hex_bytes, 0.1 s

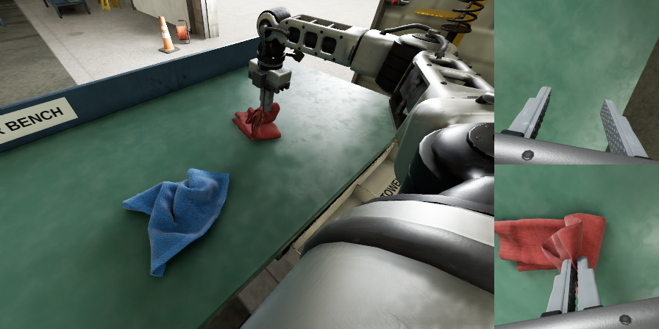R 54 336 563, -3 100 3, 65 4 -76, 5. L -426 225 -24, 0 100 0, 69 0 -72, 59. Base. Head -43 46. Camera 656, 0 72 70, 100 0 0

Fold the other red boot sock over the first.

7F98627F67E580E86CF92800800800800800800774800800800800800
